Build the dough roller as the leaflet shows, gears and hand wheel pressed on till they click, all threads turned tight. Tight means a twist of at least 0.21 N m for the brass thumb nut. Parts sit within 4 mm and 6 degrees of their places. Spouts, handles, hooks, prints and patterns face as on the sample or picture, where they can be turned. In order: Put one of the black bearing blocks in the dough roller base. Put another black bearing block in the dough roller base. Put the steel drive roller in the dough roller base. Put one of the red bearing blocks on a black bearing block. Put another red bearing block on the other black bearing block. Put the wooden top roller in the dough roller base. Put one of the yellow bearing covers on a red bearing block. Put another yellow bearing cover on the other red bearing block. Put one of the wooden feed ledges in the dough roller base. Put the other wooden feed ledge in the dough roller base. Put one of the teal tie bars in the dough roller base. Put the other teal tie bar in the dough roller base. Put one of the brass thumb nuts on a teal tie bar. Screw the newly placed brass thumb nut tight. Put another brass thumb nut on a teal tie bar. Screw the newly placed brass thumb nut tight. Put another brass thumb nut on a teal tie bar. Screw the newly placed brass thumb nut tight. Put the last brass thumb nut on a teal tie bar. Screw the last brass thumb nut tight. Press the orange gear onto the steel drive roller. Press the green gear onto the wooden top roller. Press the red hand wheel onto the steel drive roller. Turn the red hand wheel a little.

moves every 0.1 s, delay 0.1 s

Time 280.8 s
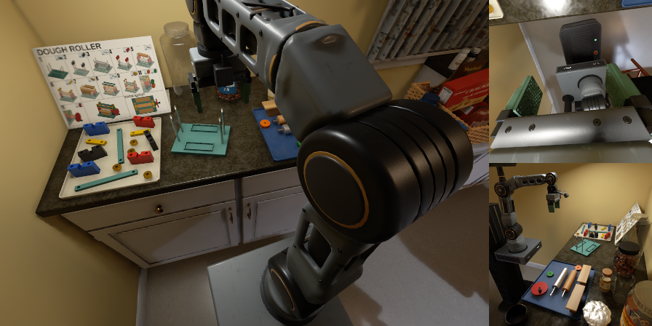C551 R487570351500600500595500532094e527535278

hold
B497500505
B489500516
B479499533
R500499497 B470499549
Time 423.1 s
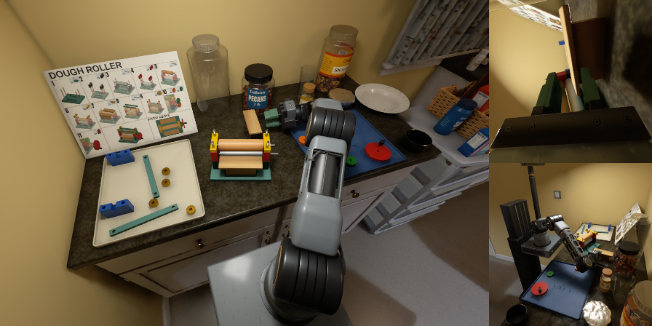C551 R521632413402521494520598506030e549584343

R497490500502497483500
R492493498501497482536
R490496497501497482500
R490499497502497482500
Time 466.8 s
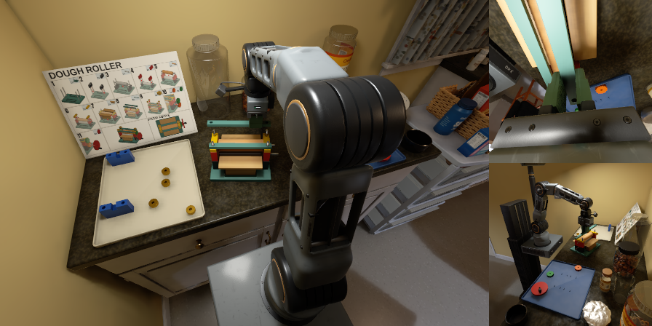C551 R508608376500600500500500600017e525539296

R501503500
hold
hold
R499500500
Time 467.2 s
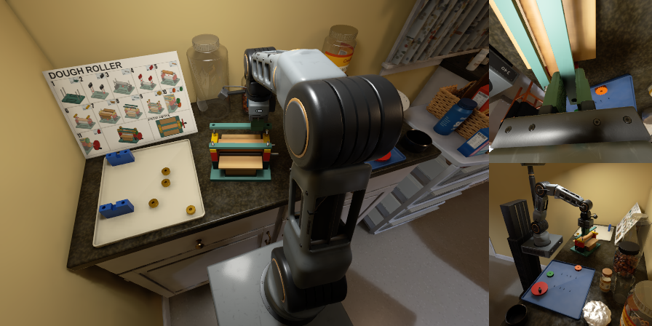C551 R509610377500600501500499600017e525539297

R499502500
R500504500
R500505500
R500505500
R500505500
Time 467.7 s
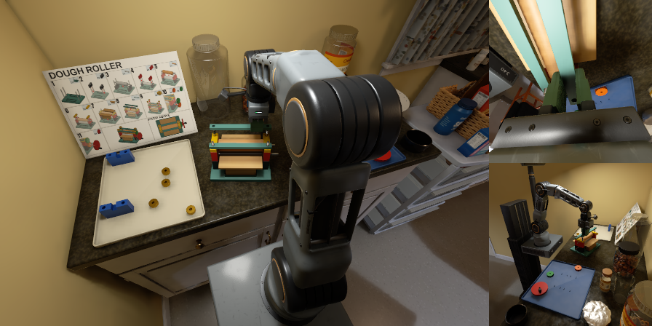C551 R509612377500600501500499600017e525539297

R500505500
R500505500
R500505500
R500505500
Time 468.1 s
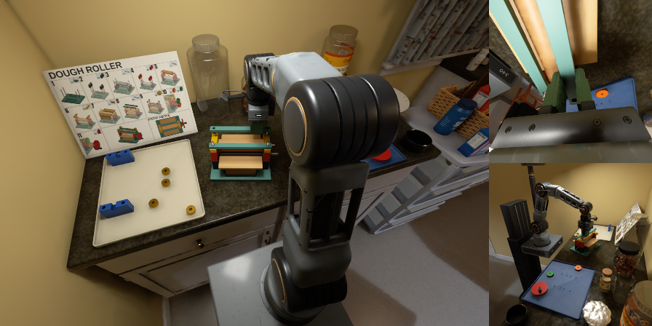C551 R509614377500600501500499600017e525539298

R500505500
R500505500
R500505500
R500505500
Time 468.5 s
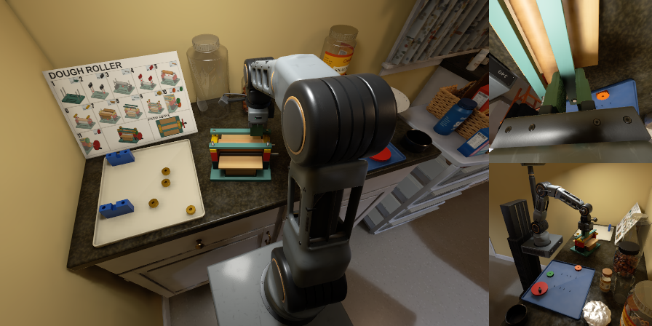C551 R509616377500600501500499600017e525539298

R500505500
R500504500
R500504500
hold
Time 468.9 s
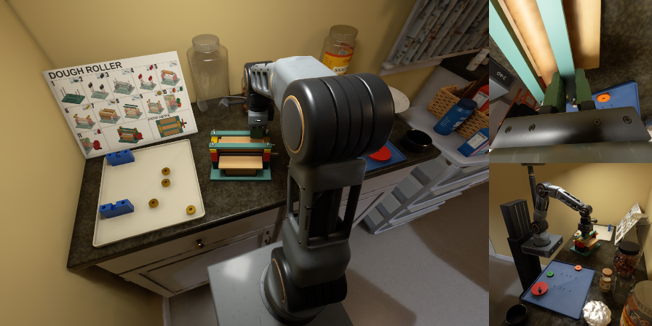C551 R509618377500600501500499600017e524540299

hold
hold
R500500500500500500510
R500500500500500500508
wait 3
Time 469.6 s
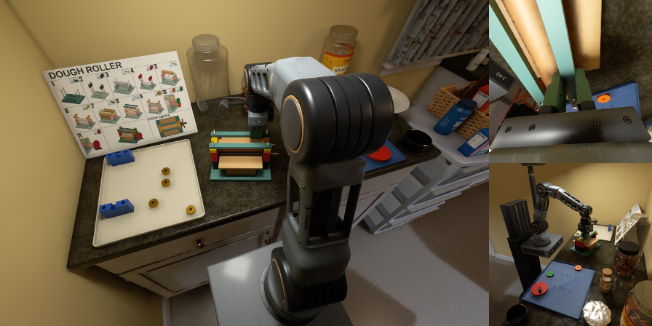C551 R509619377500600501500499600018e524540299

hold
hold
hold
R499492500500501500500
R496484499500502500500
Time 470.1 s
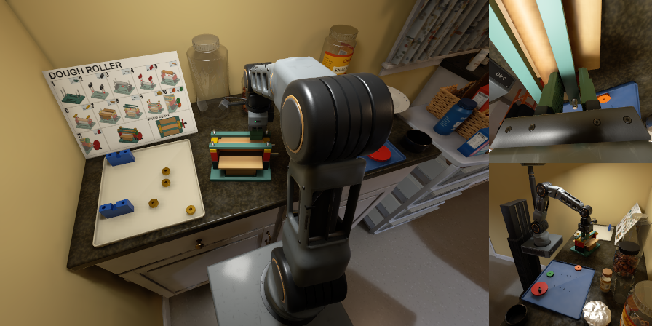C551 R509618377500600500501500600025e524540299

R486482497500506500500
R474484494500511500500
R464486492500515500500
R459487491499518500520
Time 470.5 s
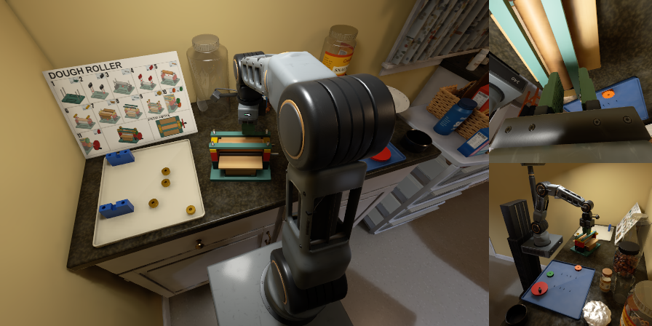C551 R501611375500600501512499599025e523539297

R457490490499519500500
R456494490500519500500
R456497490500520500500
R456499490500520501500
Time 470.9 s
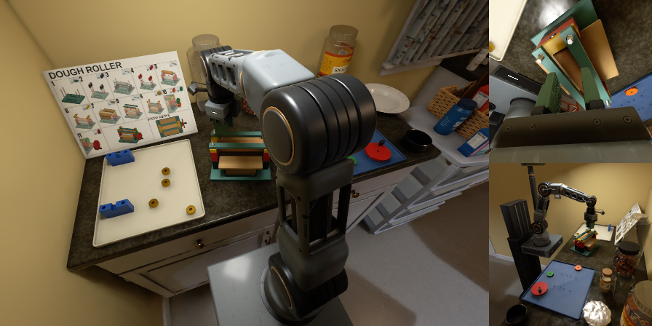C551 R480608370501600500543499590040e517540297

R456500490500519501500
R456500490500519501500
R456503490500520500500
R456507490500520500500
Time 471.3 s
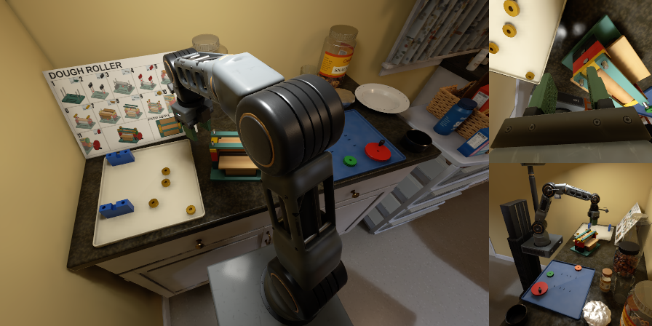C551 R463608366500600500564500576045e512541299

R457517490500519501500
R458527491500518501500
R461536492500517500500
R464541492500516500500
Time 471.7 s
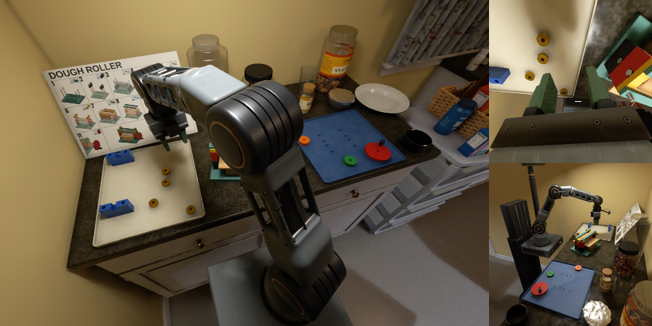C551 R445616362500600500583500556045e503546302

R470539493500514501500
R476533494500511501500
R486525497500506501500
R494519499500503500500
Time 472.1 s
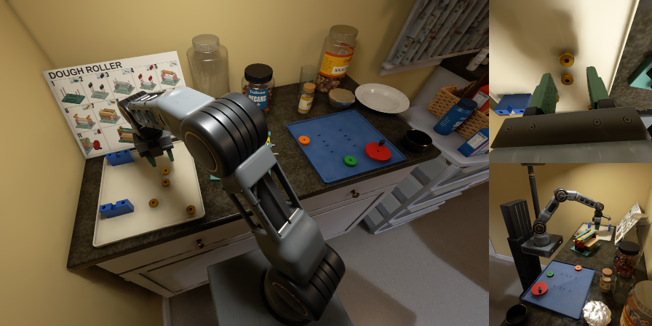C551 R432632359500600500592500539045e493553307

R499510500
hold
hold
hold
R500500500
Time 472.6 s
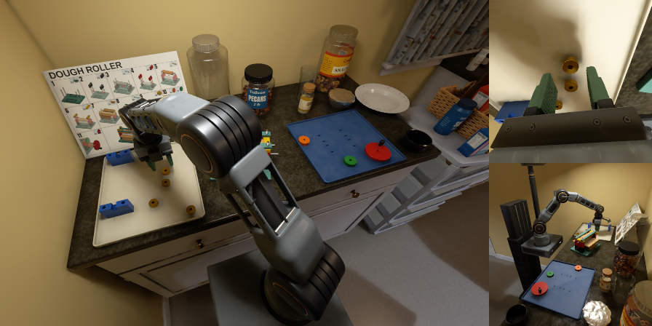C551 R432635359500600500593500538045e491555308

R500503500
R500509500
R500516500
R500522500
